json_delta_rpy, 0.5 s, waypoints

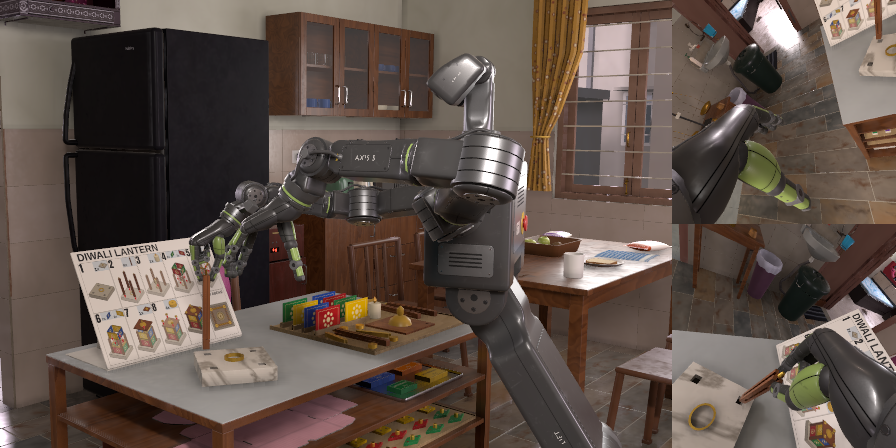R 654 3 224, 0 10 -99, 81 59 6, 4, tips 16 33 125, 16 58 126, 6 45 63, -11 43 56, -22 42 51. L 313 399 326, 1 0 -100, -100 0 -1, 96, tips 15 12 123, 21 -106 124, 4 -106 125, -13 -107 122, -28 -104 102. Base. Camera -229 1595 574, 33 -94 -12, -94 -33 1

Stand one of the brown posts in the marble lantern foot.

{"right": {"position": {"x": 0.2, "y": -1.3, "z": -6.8}, "rotation": {"roll": 0.5, "pitch": 0.8, "yaw": 0.0}, "grip": 0.00, "thumb": {"thumb_x": 1.5, "thumb_y": 17.1, "thumb_z": -5.3}, "index": {"index_x": 2.8, "index_y": -17.5, "index_z": -6.5}, "middle": {"middle_x": 0.0, "middle_y": 0.0, "middle_z": -0.2}, "ring": {"ring_x": -0.2, "ring_y": 0.2, "ring_z": -0.1}, "little": {"little_x": 0.3, "little_y": 0.0, "little_z": -0.1}}, "left": {"position": {"x": 0.3, "y": 0.9, "z": -0.5}}}
